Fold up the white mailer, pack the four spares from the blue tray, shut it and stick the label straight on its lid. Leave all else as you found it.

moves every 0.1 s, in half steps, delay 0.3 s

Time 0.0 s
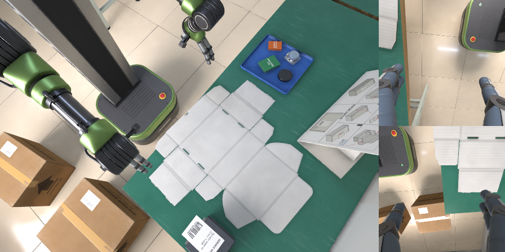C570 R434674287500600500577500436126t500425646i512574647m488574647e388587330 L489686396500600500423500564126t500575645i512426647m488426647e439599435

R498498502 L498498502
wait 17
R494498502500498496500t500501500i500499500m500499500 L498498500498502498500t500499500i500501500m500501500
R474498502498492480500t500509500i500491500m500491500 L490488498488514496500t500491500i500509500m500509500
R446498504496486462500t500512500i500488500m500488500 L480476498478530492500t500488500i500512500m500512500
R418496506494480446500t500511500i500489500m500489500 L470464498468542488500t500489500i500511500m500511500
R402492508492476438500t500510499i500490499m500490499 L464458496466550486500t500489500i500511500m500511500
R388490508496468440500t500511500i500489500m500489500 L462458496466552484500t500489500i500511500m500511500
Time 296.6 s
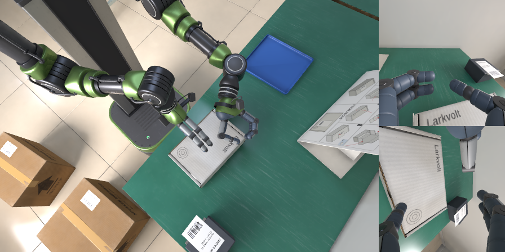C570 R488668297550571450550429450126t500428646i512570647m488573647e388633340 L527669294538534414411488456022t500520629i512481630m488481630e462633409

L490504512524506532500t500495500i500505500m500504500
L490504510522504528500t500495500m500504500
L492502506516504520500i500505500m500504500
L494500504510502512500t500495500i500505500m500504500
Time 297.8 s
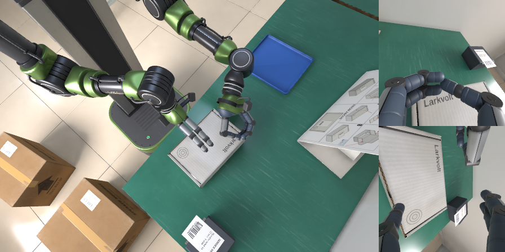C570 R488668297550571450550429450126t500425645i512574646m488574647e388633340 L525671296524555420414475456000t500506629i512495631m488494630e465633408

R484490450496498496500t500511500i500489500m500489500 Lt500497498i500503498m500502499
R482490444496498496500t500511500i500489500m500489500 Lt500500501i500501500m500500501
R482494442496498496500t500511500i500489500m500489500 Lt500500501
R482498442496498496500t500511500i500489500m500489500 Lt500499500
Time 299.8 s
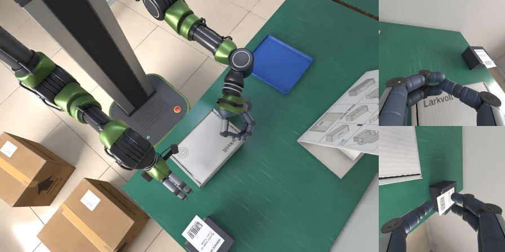C570 R478671257559562448546421459029t500477645i512523646m488523646e386633332 L524671296524555420414475456000t500505629i512496631m488495630e465633408

R484526450t500497502i500502501m500502501
R484528452496498498500t500501500i500498500m500498500
R486526456496498498500t500497501i500500501m500501501
R488524462
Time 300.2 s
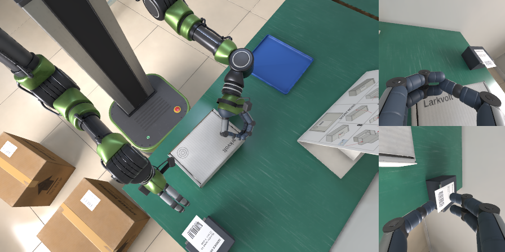C570 R476675248561560448545420461024t500480644i512521646m488521646e387632329 L524671296524555420414475456000t500505629i512496631m488495630e464633408

R492518472498500498500
R494512482
R496506492
hold
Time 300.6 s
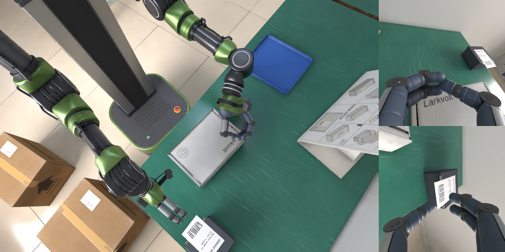C570 R474680240562558447545419463025t500479645i512521647m488521646e388631326 L524671296524555420414475456000t500505629i512496631m488495630e464633408

hold
hold
hold
hold
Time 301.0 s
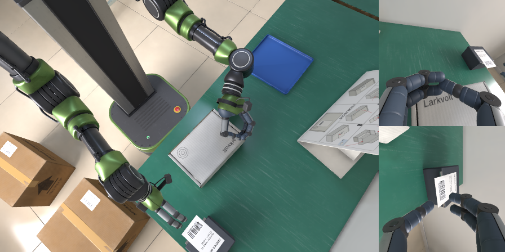C570 R473682237562558447544418463026t500478645i512521647m488521647e389631325 L524671296524555420414475456000t500505629i512496631m488495630e464633408

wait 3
R500502500
R508520492
R516538484
R522548480
R524546478
R526532478
R526518478
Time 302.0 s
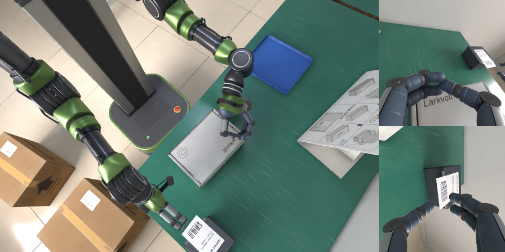C570 R475686236562558447544418463026t500478645i512521647m488521647e390631324 L524671296524555420414475456000t500505629i512496631m488495630e464633408

R526506480
R522500482
hold
hold
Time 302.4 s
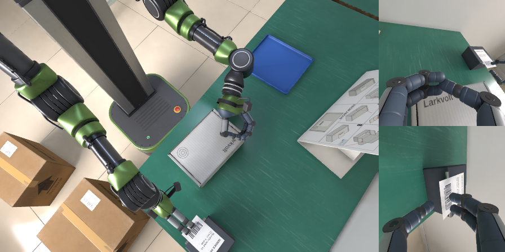C570 R479691232562558447544418463026t500478645i512521647m488521647e395628318 L525671296524555420414475456000t500505629i512496631m488495630e464633408

R500498500
Rt500504500i500495500m500496500
Rt500505500m500495500
Rt500505500i500494500m500495500
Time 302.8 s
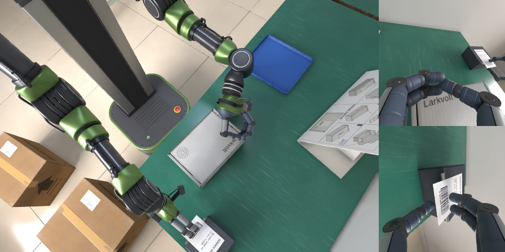C570 R482691230562558447544418463026t500478645i512521647m488521647e398626315 L525671296524555420414475456000t500505629i512496631m488495630e464633408

Rt500505500i500494500m500495500
Rt500505500i500494500m500495500
Rt500505500i500494500m500495500
Rt500505500i500494500m500495500
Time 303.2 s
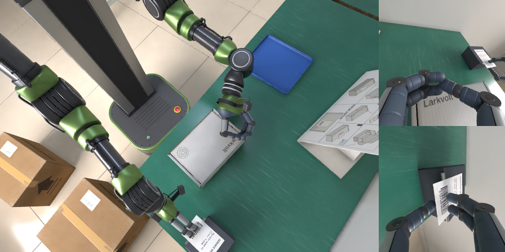C570 R482691230562558447544418463016t500482645i512516647m488517647e398626315 L524671296524555420414475456000t500505629i512496631m488495630e464633408

Rt500505500i500494500m500495500
Rt500505500i500494500m500495500
Rt500500499i500499499m500494500
Rt500502499i500496498m500499499
